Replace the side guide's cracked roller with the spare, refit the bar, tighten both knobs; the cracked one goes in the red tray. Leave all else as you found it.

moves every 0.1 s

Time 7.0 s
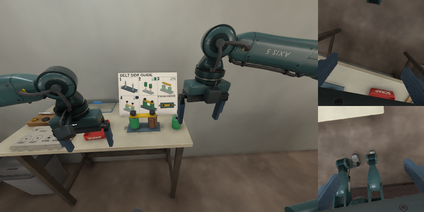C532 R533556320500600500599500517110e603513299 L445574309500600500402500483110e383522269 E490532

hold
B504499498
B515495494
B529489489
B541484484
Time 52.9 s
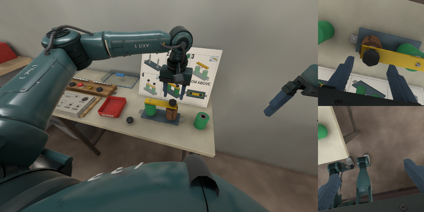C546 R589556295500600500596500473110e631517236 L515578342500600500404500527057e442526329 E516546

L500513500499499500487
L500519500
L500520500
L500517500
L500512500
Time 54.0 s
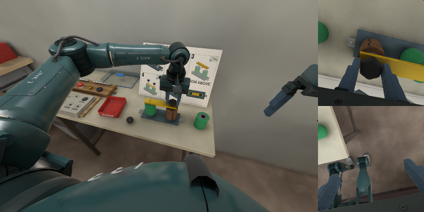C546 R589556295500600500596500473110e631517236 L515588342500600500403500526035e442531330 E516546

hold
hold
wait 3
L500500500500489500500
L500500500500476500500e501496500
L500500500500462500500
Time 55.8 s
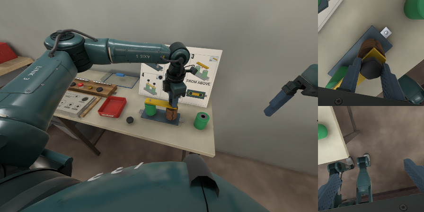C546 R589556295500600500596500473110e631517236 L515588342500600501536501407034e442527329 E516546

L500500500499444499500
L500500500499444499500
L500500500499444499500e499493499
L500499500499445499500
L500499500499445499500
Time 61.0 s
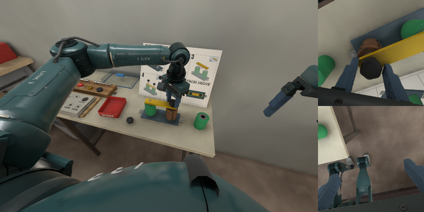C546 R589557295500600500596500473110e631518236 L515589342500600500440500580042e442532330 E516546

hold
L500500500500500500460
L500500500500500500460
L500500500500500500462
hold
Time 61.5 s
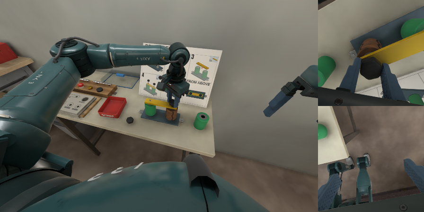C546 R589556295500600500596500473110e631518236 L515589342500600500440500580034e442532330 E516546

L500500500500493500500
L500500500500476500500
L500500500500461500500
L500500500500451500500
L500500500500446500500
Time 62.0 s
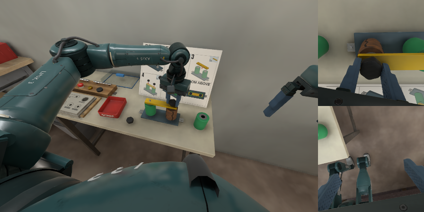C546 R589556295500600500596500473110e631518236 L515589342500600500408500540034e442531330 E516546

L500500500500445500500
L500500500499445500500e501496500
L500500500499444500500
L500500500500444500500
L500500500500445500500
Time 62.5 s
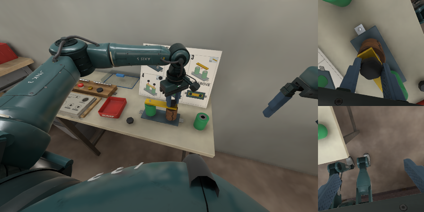C546 R589557295500600500596500473110e631518236 L515589342500600500419500441034e442531330 E516546

L500500500500445500500
L500500500500445500500e499494499
L500500500500444499500
L500500500499444499500
L500500500499444500500
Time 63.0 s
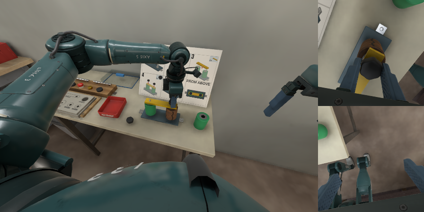C546 R589556295500600500596500473110e631518236 L515588342500600500510500401034e442528329 E516546

L500500500499445500500
L500500500499445500500
L500500500499444500500
L500500500499444499500e499493499
L500500500499444499500
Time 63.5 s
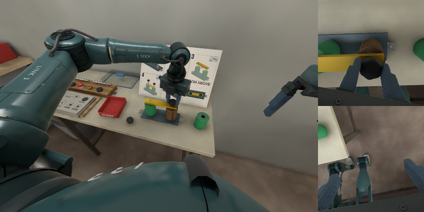C546 R589556295500600500596500473110e631518236 L515588342500600500591501459034e442526329 E516546

L500499500499444499500
L500499500499445499500
L500499500500445499500
L500498500500444499500
L500498500500446499500
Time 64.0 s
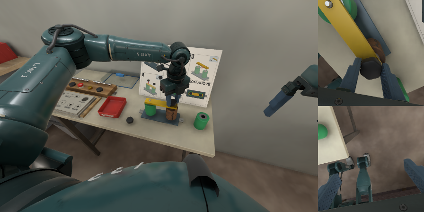C546 R589556295500600500596500473110e631518236 L515588342499600500582501558034e443524329 E516546

L500497500500451499500
L500497500500462499500
L500497500500480499500
hold
hold
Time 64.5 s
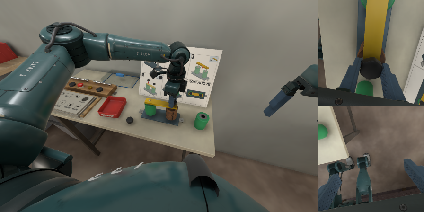C546 R589556295500600500596500473110e631518236 L515588342500600499539501592034e442523329 E516546

L500500500500500500500
hold
hold
hold
L500500500500500500510
L500500500500500500507
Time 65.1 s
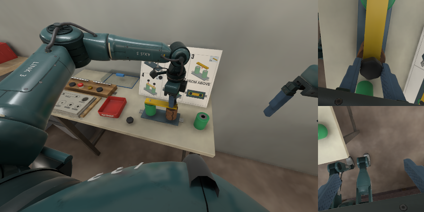C546 R589556295500600500596500473110e631518236 L515588342500600499539501592034e443523329 E516546

hold
hold
hold
L500499500501512500500
L500498500501529500500
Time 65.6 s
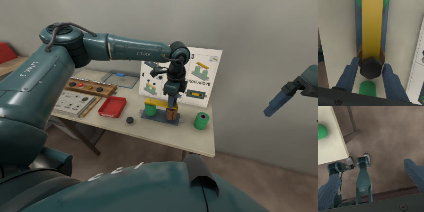C546 R589556295500600500596500473110e631518236 L515588342500600500551500586041e443523329 E516546

L500499500500542500500
L500500500500551500500
L499500500500554500500
L500500500501555500500
L500501500501556500500
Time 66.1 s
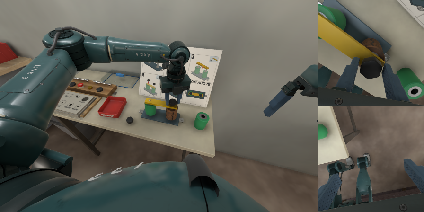C546 R589556295500600500596500473110e631518236 L515588342500600500600500507041e442526329 E516546

L500501500500556500500
L500500500500555500500
L500500500501555500500e500500500
L500500500501556500500
L500500500500555500500
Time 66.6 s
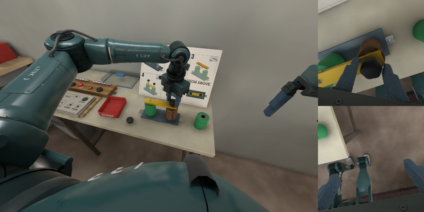C546 R589556295500600500596500473110e631518236 L515588342500600500556500417041e442527329 E516546

L500501500500555500500
L500501500501555500500
L500500500501556500500
L500500500500556500500
L500500500500555500500
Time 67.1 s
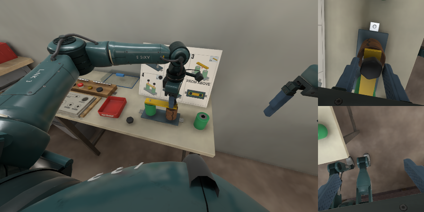C546 R589556295500600500596500473110e631518236 L515588342500600500457500410041e442530330 E516546

L500500500501555500500e500499500
L500500500501556500500
L500500500500556500500
L500501500500555500500
L500501500501555500500
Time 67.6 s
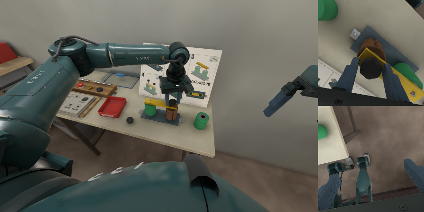C546 R589556295500600500596500473110e631518236 L515588342501600500400501492041e441531330 E516546

L500501500501555500500
L500500500500555501500
L500500500500552501500
L501500499500547500500
L500500500501533500500
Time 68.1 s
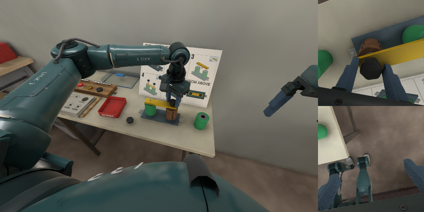C546 R589556295500600500596500473110e631518236 L515588342500600500435500576041e442532330 E516546

L500500500501515500500
hold
L500500500500500500460
hold
hold
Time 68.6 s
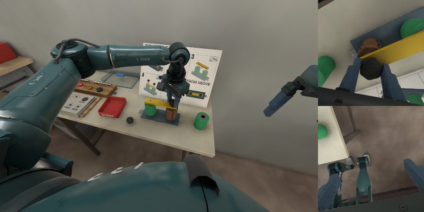C546 R589556295500600500596500473110e631518236 L515588342500600500440500580034e442532330 E516546

hold
hold
L500500500499489500500e501497500
L500500500499471500500
L500500500499457500500
L500500500499449499500
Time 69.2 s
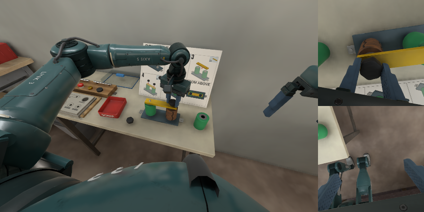C546 R589557295500600500596500473110e631518236 L515589342500600500415500552034e442532330 E516546

L500500500500445499500
L500500500500445499500
L500500500499445499500e500497500
L500500500499444499500
L500500500500444499500
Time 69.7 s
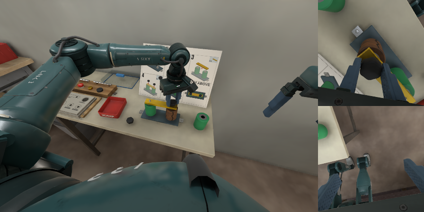C546 R589557295500600500596500473110e631518236 L515589342500600500411500454034e442531330 E516546

L500500500500444500500
L500500500500445499500
L500500500500445499500e498494499
L500500500500444500500
L500500500500444500500
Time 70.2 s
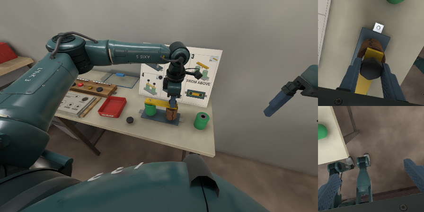C546 R589556295500600500596500473110e631518236 L515588342500600500496500400034e442528329 E516546

L500500500500445500500
L500500500499445500500
L500500500499444500500
L500500500499444500500
L500500500499444499500
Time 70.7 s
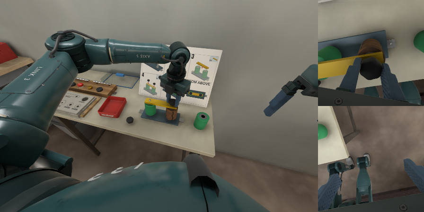C546 R589556295500600500596500473110e631517236 L515588342500600500584500446034e442527329 E516546

L500499500499445499500
L500499500499445499500e499493499
L500499500500444499500
L500498500500444499500
L500498500500445499500
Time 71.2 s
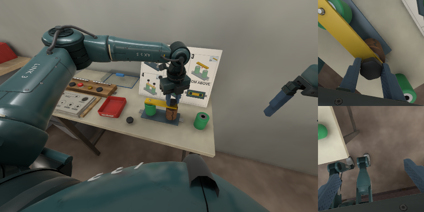C546 R589556295500600500596500473110e631517236 L515588342500600500589500546034e442525329 E516546

L500498500500448499500
L500497500500453499500
L500497500500467500500
L500497500500485500500
hold
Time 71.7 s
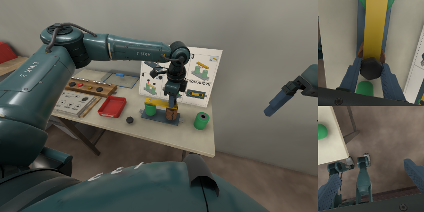C546 R589556295500600500596500473110e631517236 L515588342500600500539500592034e442523329 E516546

hold
L500500500
hold
hold
hold
L500500500500500500510
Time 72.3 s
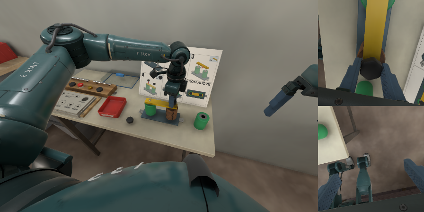C546 R589556295500600500596500473110e631517236 L515588342500600500539500592036e443524329 E516546

L500500500500500500507
hold
hold
L500500499500502500500
L500499500500517500500
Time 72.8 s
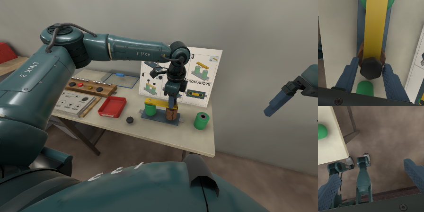C546 R589556295500600500596500473110e631518236 L515588342500600500543500590041e443524329 E516546

L500498501500534500500
L499499500500546500500
L499500500500552500500
L500500500501554500500
L501500500501555500500
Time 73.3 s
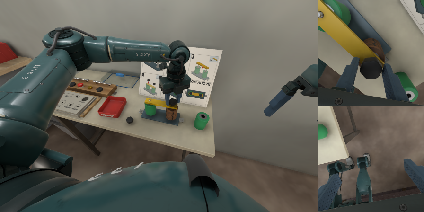C546 R589556295500600500596500473110e631518236 L515587342500600500598500522041e442526329 E516546

L500500500500556500500
L500500500500556500500
L500501500501555500500e499501500
L500501500501555500500
L500500500500556500500
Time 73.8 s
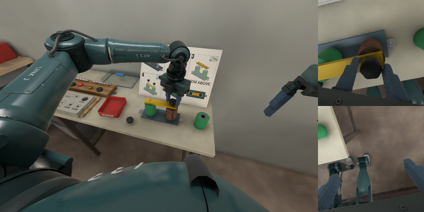C546 R589556295500600500596500473110e631517236 L515587342500600500568500426041e442527329 E516546

L500500500500556500500
L500500500500555500500
L500500500501555500500
L500500500501555500500
L500500500500555500500
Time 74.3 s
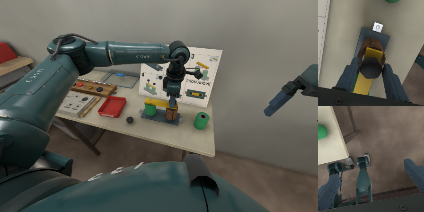C546 R589556295500600500596500473110e631517236 L515587342500600500471500404041e442530330 E516546

L500501500500556500500e501499500
L500501500501556500500
L501500500501555500500
L500500500500555500500
L500500500500555500500
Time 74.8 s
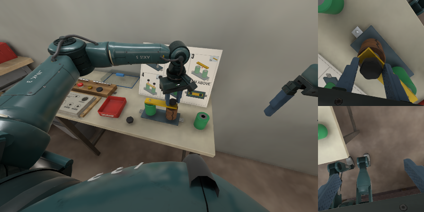C546 R589556295500600500596500473110e631517236 L515588342501600500403500477041e442530330 E516546

L500500500501555500500
L500500500501556501500
L500500500500555501500
L500501500500551500500
L500501500500544500500
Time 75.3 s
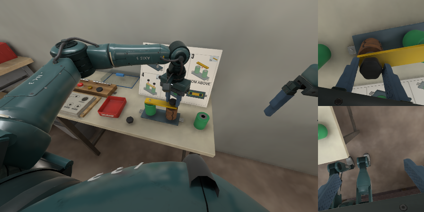C546 R589556295500600500596500473110e631517236 L515588342500600500428500569041e442532330 E516546

L500500500500527500500
L500500500500510500500
L500500500
L500500500500500500460
hold
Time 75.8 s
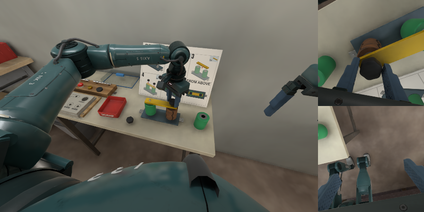C546 R589556295500600500596500473110e631517236 L515588342500600499440501580036e442532330 E516546

hold
hold
L500500500501498500500
L500500500500483500500e501496500
L500499500500466500500
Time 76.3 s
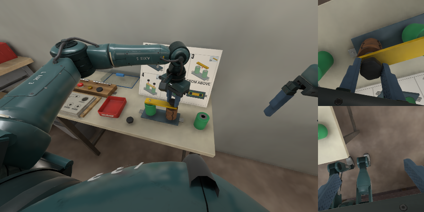C546 R589556295500600500596500473110e631518236 L515588342500600500427500568034e442532330 E516546

L500499500500454500500
L500499500500448500500
L500499500500445500500
L500499500499445500500
L500499500499445500500
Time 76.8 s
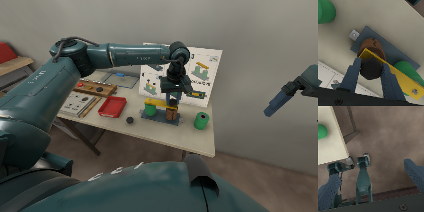C546 R589556295500600500596500473110e631518236 L515588342500600500403500477034e442531330 E516546

L500499500500444500500e501496500
L500499500500444500500
L500499500499445499500
L500499500499445499500
L500499500500444500500e499493499
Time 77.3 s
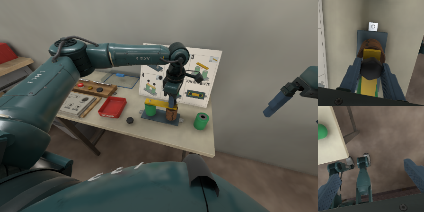C546 R589557295500600500596500473110e631518236 L515588342500600500471500404034e442531330 E516546

L500499500500444500500
L500499500499445500500
L500499500499445500500
L500499500499444500500
L500499500499444500500
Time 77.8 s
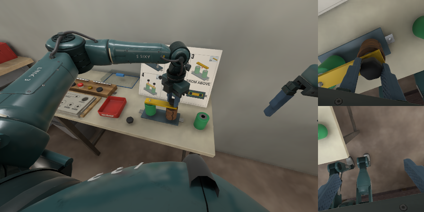C546 R589556295500600500596500473110e631517236 L515588342500600501568501427034e442528329 E516546

L500499500499444499500
L500499500499445499500
L500499500499445499500e499493499
L500498500499444499500
L500498500500444499500
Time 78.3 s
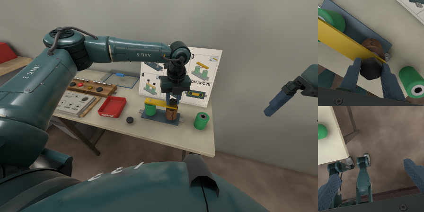C546 R589556295500600500596500473110e631517236 L515588342499600500598501522034e442525329 E516546

L500498500500444499500
L500497500500445499500
L500497500500449499500
L500497500500456499500
L500497500500473499500
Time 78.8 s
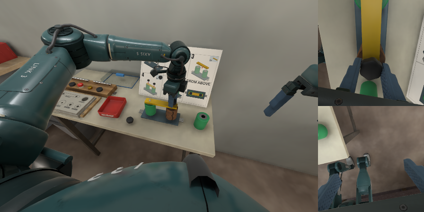C546 R589556295500600500596500473110e631517236 L515588342500600499543501591034e443524329 E516546

hold
L500497500501498500500
hold
hold
L500500500500500500500
hold
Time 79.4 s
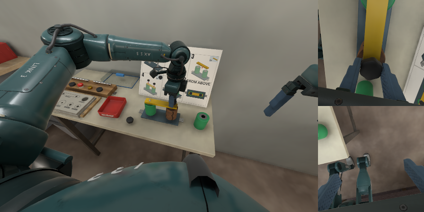C546 R589556295500600500596500473110e631517236 L515588342500600499539501592034e443524329 E516546

hold
hold
L500500499500500500510
L500500500500500500508
L500500500500501500500
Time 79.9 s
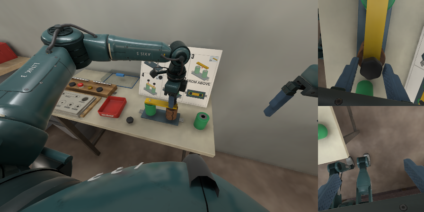C546 R589556295500600500596500473110e631518236 L515588342500600499539501592042e443524329 E516546

L500499500501513500500
L500498500501531500500
L499498500500544500500
L500499500500551500500
L500500500500554500500
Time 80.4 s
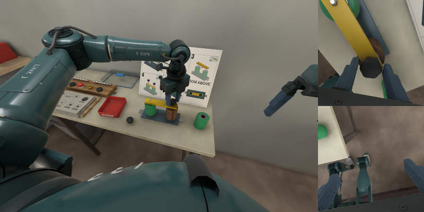C546 R589556295500600500596500473110e631518236 L515587342500600500589500545042e442525329 E516546

L500501500500555500500
L500500500501556500500
L500500500501556500500
L500500500500555500500
L500500500500555500500e500500500
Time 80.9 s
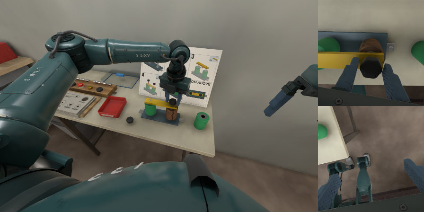C546 R589556295500600500596500473110e631518236 L515587342500600500584500446042e442528329 E516546

L500500500501556500500
L500500500501556500500
L500501500500555500500
L500500500500555500500
L500500500500555500500
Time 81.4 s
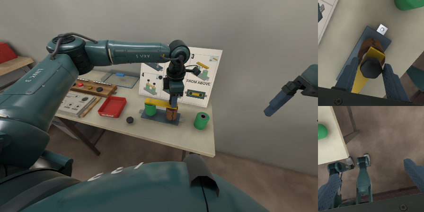C546 R589556295500600500596500473110e631517236 L515587342500600500495500400042e442529329 E516546

L500500500500555500500
L500500500501556500500
L500500500501556500500
L500500500500555500500e501499500
L500500500500555500500
